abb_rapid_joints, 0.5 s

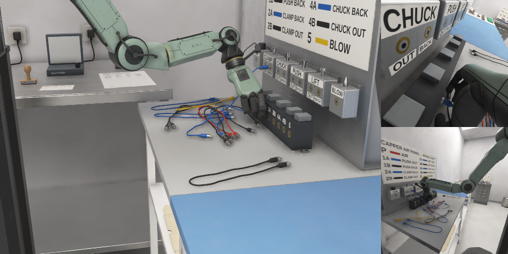R joints -17 26 73 -32 -93 107, 693 77 32, 25 15 -96, 5 -99 -14, 33, tips 21 20 132, 21 92 134, 8 52 90, -13 48 80. Torso joints 744. Base. Camera 219 -1326 477, 17 93 -32, 98 -18 -1
MoveAbsJ [-17.2,25.9,72.7,-31.7,-92.8,106.8], vmax, fine, tool0;
g_MoveTo 32.8;
Set_thumb [21.4,20.3,132.2];
Set_index [21.3,92.0,133.5];
Set_middle [8.0,52.4,89.8];
Set_ring [-13.4,48.5,79.6];
Set_torso [744.3];
Set_base [0.0,0.0,0.0];

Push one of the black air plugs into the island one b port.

MoveAbsJ [-18.7,27.6,65.3,-32.3,-88.7,111.1], vmax, fine, tool0;
g_MoveTo 32.6;
Set_thumb [21.3,21.0,131.4];
Set_index [21.5,91.7,133.5];
Set_middle [8.0,52.8,89.2];
Set_ring [-13.4,48.5,79.7];
Set_base [-0.2,0.0,-0.1];
